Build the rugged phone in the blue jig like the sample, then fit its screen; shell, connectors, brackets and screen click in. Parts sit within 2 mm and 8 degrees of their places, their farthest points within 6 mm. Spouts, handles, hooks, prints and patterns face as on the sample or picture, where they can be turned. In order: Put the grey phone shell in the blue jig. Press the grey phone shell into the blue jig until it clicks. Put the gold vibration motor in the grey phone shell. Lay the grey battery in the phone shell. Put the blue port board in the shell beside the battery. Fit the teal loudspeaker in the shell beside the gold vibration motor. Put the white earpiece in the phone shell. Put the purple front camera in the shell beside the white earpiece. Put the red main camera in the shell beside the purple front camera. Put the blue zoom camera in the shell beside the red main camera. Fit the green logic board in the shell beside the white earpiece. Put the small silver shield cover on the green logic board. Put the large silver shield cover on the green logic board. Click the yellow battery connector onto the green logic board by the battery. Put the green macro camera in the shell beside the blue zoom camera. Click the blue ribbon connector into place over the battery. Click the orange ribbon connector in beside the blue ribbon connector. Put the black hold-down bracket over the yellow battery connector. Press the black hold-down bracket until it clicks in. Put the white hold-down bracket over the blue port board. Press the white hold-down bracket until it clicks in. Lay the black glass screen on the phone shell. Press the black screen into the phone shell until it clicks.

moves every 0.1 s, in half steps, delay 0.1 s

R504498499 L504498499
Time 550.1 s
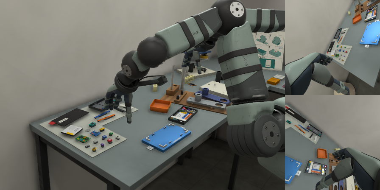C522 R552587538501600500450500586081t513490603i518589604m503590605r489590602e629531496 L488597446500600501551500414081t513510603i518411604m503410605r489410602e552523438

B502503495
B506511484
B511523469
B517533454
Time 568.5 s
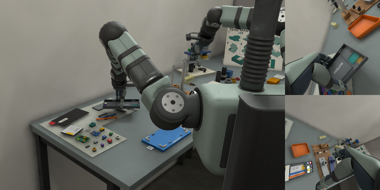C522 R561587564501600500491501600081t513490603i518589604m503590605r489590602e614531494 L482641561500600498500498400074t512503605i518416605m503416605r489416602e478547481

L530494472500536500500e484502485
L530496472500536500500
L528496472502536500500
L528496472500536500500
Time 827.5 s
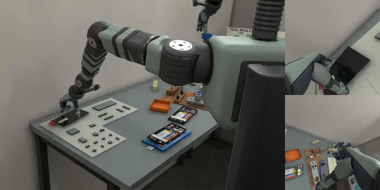C522 R565555568501600500491501600081t513490603i518589604m503590605r489590602e617499497 L426649544501600499586499449059t513509603i512412604m505464562r492466555e468548487

hold
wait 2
L501496498
hold
hold
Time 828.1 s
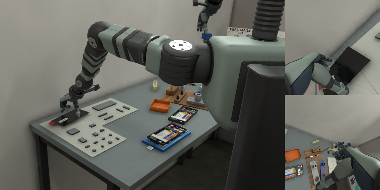C522 R565555568501600500491501600081t513490603i518589604m503590605r489590602e617499497 L426648544500600499586500449059t513509603i512412604m505464562r492466555e468548487

hold
L501496498i501500500
Li502500500m499499510
Lt500501500i505499500m499490528
Li506497499m499465539
Lt500501500i505496499m501453530
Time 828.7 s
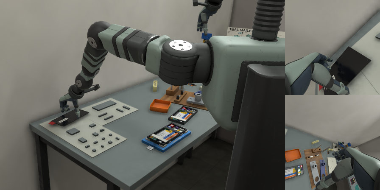C522 R565555568501600500491501600081t513490603i518589604m503590605r489590602e617499497 L426648544500600499586500449060t513510603i516414605m504459583r492466555e468548487

Lm501460513
Lm501477502
hold
hold
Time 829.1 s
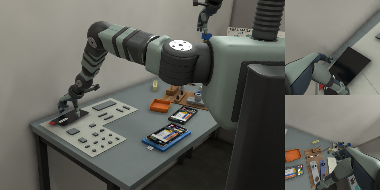C522 R565555568501600500491501600081t513490603i518589604m503590605r489590602e617499497 L426648544500600499586500449081t513510603i520411604m505412606r492466555e468548487

L505504497i500501500
L505510497502500500500t500487503i500506502m500507501r500500499
L506512499t500499500i500501500m500501499r500500501
L503510497t499500500i500501500m500501499
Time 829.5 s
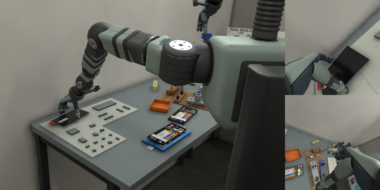C522 R565555568501600500491501600081t513490603i518589604m503590605r489590602e617499497 L426650544500600500586500449078t513505605i520414605m505414606r492466555e468549487

L503506497t500504499
Lt500501500
Li500497499r500500499
Li500496499
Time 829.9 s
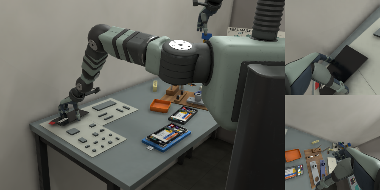C522 R565555568501600500491501600081t513490603i518589604m503590605r489590602e617499497 L426652544500600500586500449081t512508604i520416606m505413605r492466556e468551488

Lt500497501m500503501
Lt500494500m500506500
hold
Lt500496500m500505500
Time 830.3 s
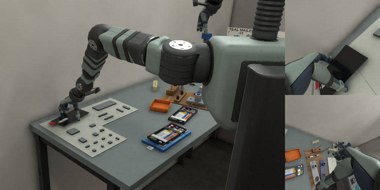C522 R565555568501600500491501600081t513490603i518589604m503590605r489590602e617499497 L426652544500600500586500449077t513504605i520413605m505417605r492466555e468551488

L501496498500500502500t500497501i500502501m500502500
Lt500491502i500505501m500505500r500500498
Lt500485502i500507502m500507500
Lr500500497
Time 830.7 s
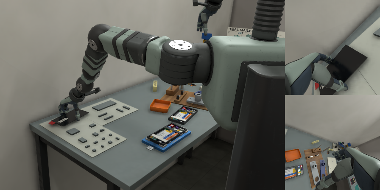C522 R565555568501600500491501600081t513490603i518589604m503590605r489590602e617499497 L426652544500600500586500449073t513503605i520416606m505417605r492466554e468551488

Lt500486501i500506501m500509500
Lr500500498
Lr500500498
L501494498r500500498
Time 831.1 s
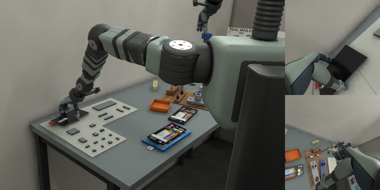C522 R565555568501600500491501600081t513490603i518589604m503590605r489590602e617499497 L426651544500600500586500449072t513502605i520417606m505418605r492466551e468551488

L501480498
L505464497500502500500t499486501r500499498
L517458494500514500500
L531462490500526500500
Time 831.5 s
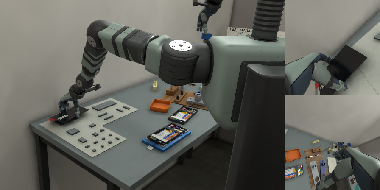C522 R564555568501600500491501600081t513490603i518589604m503590605r489590602e617499497 L427647544500600500585500447072t513502605i520417606m505417605r492466549e468547487

L538474486500532500500r500499499e482472467
L542482486500536502500
L542488486499536502500
L542492487498536500500r500499499
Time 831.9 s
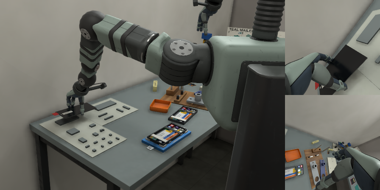C522 R565555568501600500491501600081t513490603i518589604m503590605r489590602e617499497 L435642541499600500569501428072t512502605i520417606m505417605r492465548e464540479

L543492489500536500500
L542492487500536500500
L540494486500536500500
L540494486500536500500
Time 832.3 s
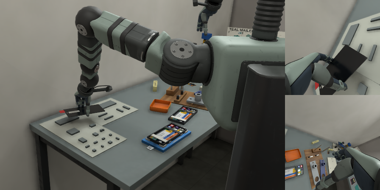C522 R565555568501600499491501600081t513490603i518589604m503590605r489590602e617499497 L444641539499600500547501412072t512502605i520417606m505417605r492464547e462536474

L542494486500536500500
L542494486500536500500
L540494486500536502500
L540494488500536502500e496500491
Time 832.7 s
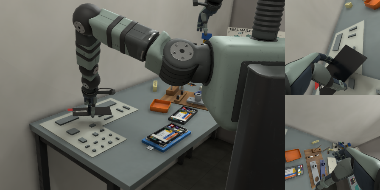C522 R565555568501600500491501600081t513490603i518589604m503590605r489590602e617499497 L452640536498600500520501402072t512502605i520417606m505417605r492464547e461534471

L542494487500536500500
L542494486500534500500
L542494486500534502500t501487501m500510500
L542494486500536500500
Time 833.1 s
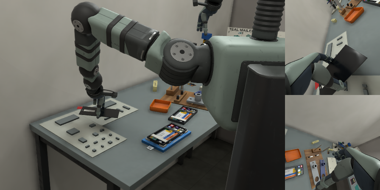C522 R565555568501600500491501600081t513490603i518589604m503590605r489590602e617499497 L461639533498600501493501400072t512502605i520417606m505417605r492464547e460533469

L540494488500536500500
L540494488500536502500
L542496486500536500500
L542496486500536500500
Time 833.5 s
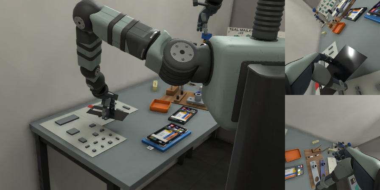C522 R565555568501600500491501600081t513490603i518589604m503590605r489590602e617499497 L470638531498600502466501406072t513502605i520417606m505418605r492464547e461531470

L540496486500536500500
L542496486500536500500
L542496487500536502500
L542496487500534502500
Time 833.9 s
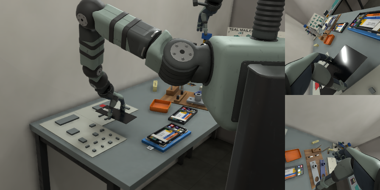C522 R565555568501600500491501600081t513490603i518589604m503590605r489590602e617499497 L479638528498600503441501419072t513502605i520417606m505418605r492464547e463530472

L542496486500534500500
L540498486500536500500e508502517
L540498488500536500500
L540498486500536500500
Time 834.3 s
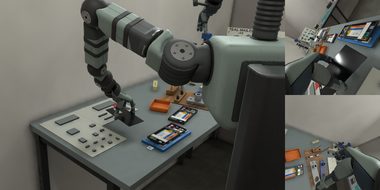C522 R565555568501600500491500600081t513490603i518589604m503590605r489590602e617499497 L487638525498600504421501438072t513502605i520417606m505418605r492464547e466529476

L542498486502536500500
L542498487502536500500
L542498487500534500500
L542498487500534500500
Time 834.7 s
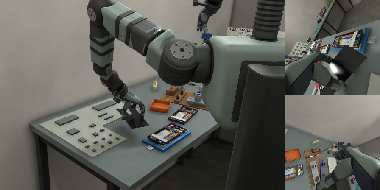C522 R565555568501600500491501600081t513490603i518589604m503590605r489590602e617499498 L496638523500600505407502462072t513502605i520417606m505418605r492464547e469528481

L542498486500536502500
L540498486500536502500t499486501i499504501m500509500
L540500488502536500500
L540500488502536500500
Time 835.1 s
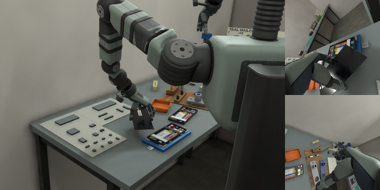C522 R565555568501600500491501600081t513490603i518589604m503590605r489590602e617499498 L505638520501600505401501489072t513502605i519417606m505418605r492464547e476527488

L540498488500536500500
L542498486500534500500
L542500486500534500500
L542500487500536500500
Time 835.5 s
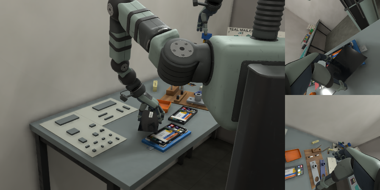C522 R565555568501600500491501600081t513490603i518589604m503590605r489590602e617499497 L514638517502600505401502516072t513502605i519417606m505418605r492464547e483526494

L540498488502536500500
L540500488502536500500
L542500486500536500500
L542502487500534500500
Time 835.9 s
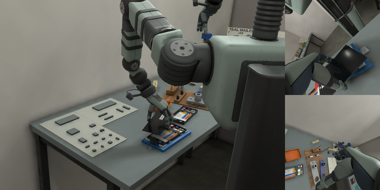C522 R565555568501600500491501600081t513490603i518589604m503590605r489590602e617499497 L522638515504600505410502543072t513502605i519417606m505418605r492464547e493526500

L542504487500534500500
L536508489500532500500
L523514492500520500500
L511516495502508500500
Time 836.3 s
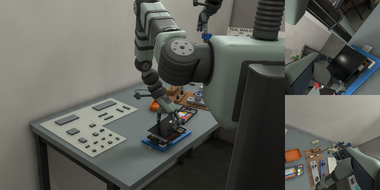C522 R565555568501600500491501600081t513490603i518589604m503590605r489590602e617499497 L530640513506600504423502564072t513502605i519417606m505418605r492464547e503527506

L503510495
L500502498
hold
hold
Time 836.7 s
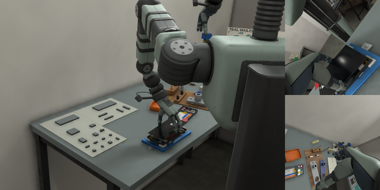C522 R564555568501600500491501600081t513490603i518589604m503590605r489590602e617499497 L531642512506600504424502565072t513502605i519417606m505418605r492464547e505529507

L503508497e494512501
L503514497500500502500e495516503
L502512500
L502508501
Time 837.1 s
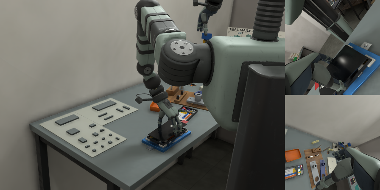C522 R565555568501600500491501600081t513490603i518589604m503590605r489590602e617499497 L531644512505600504424501565072t513502605i519417606m505418605r492464547e504530507

L502506500
L501504498
L501502496
L501500496
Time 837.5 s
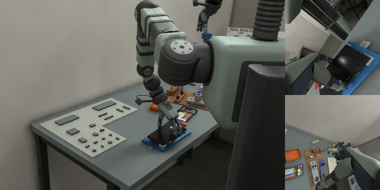C522 R565555568501600500491501600081t513490603i518589604m503590605r489590602e617499497 L531646513505600504424501565072t513502605i519417606m505418605r492464547e504532508

L501500496
hold
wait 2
Lt499493501i500502501m500505501
Lt501500500i500501500m500501500
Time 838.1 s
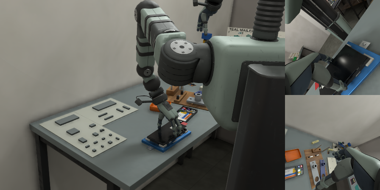C522 R565555568501600500491501600081t513490603i518589604m503590605r489590602e617499497 L531646512505600504424501565072t513502605i519417606m505418605r492464547e504532508

Lt500501500i500499500m500499500
hold
Lt500500501m500499500
Li500498500m500499500
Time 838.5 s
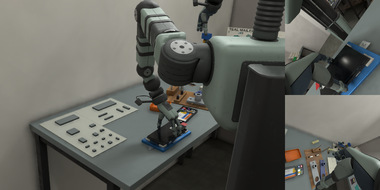C522 R565555568501600500491501600081t513490603i518589604m503590605r489590602e617499497 L531646512505600504424501565076t513504605i519416606m505416605r492464547e504532508

Lt500502500i500498499m500497500
Lt500503499r500501504
hold
Li501497499m500499500r500501504
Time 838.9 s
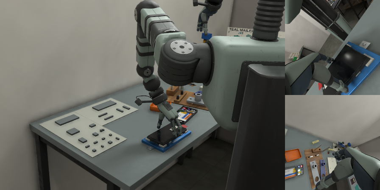C522 R565555568501600500491501600081t513490603i518589604m503590605r489590602e617499497 L531646512505600504424501565079t513506604i519417606m505414605r492464549e504532508

Lr500501504
L503494497t500501500r500501503
L503490497r500501502
L501486498r500500502
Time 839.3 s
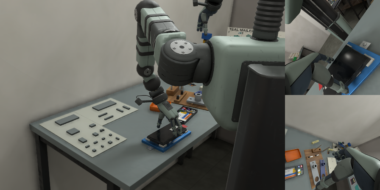C522 R565555568501600500491501600081t513490603i518589604m503590605r489590602e617499497 L531645512505600504424501565081t513508604i520416606m505413605r492466554e504532508

L501488498i500497499
L502494500r500500501
hold
hold
hold
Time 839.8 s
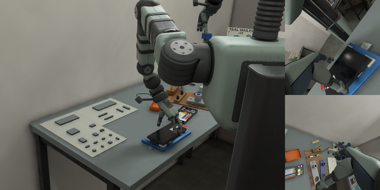C522 R565555568501600500491501600081t513490603i518589604m503590605r489590602e617499497 L531644512505600504424501565081t513508604i520416606m505413605r492466555e504530507

hold
hold
L501500498
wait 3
L501498498498500500500t500495501i500500499m500503500
L501500498497500503500t500492501i500504500m500507500
L503500497t500489500i500506499m500510500
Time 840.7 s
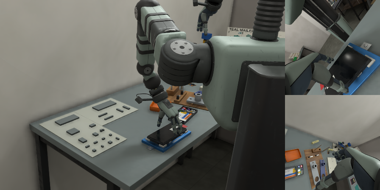C522 R565555568501600500491501600081t513490603i518589604m503590605r489590602e617499497 L531644512505600503424501565076t513505605i519418606m505415605r492466555e504530507

L503498497499500502500t500490500i501505499m500511500
L503498497497500503500t500491499i501504498m500511500
L501500498497500503500t500497500i500505499m500505500
Lt500496500i500503500m500505500
